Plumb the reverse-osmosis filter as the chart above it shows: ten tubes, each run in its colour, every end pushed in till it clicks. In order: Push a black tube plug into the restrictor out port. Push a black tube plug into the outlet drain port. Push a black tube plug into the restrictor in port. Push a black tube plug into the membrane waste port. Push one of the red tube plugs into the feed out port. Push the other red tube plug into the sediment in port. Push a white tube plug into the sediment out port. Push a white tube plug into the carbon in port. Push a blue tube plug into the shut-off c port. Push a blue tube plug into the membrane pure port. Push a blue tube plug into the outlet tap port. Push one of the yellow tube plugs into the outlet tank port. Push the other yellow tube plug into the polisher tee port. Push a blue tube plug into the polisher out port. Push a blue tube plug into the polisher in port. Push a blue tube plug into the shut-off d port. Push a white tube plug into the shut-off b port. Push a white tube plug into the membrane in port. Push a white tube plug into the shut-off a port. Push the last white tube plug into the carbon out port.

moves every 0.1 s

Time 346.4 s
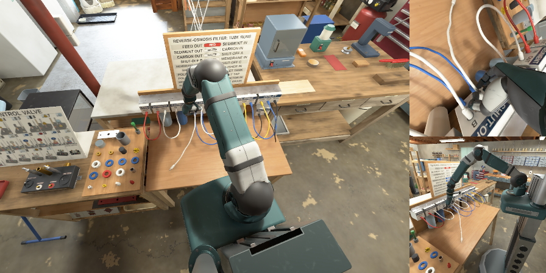C558 R485692420550578537418557491004t518533606i518560608m506544574e504570350 E482558

Rt500502500i501495500
Rt500503500i501495500
Rt500503500i500499500
Rt500502499i500496498
Rt501510494i502489493m500500498
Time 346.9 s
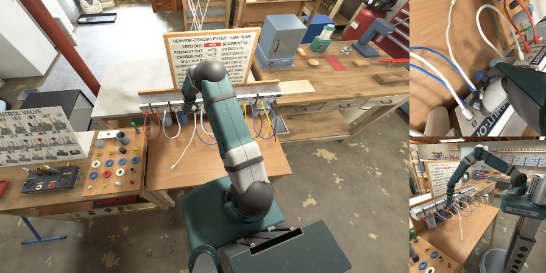C558 R485692420550578537418557491000t518535607i519556609m506544574e504570350 E482558

Rt502516490i504483489m500500497
Rt502517489i504483488m500500497
Rt502517490i504483489m500500497
Rt502518489i504483488m500500497
R500499502m500500497
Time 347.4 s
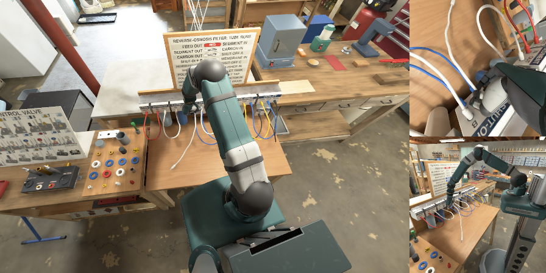C558 R485692420550578537418557491000t519537606i519553608m507544570e504570350 E482558

R499499505i504482488m500500497
R499499507
R498498508500500500500m500500497
R498498509
R498498510i504482487m500500497
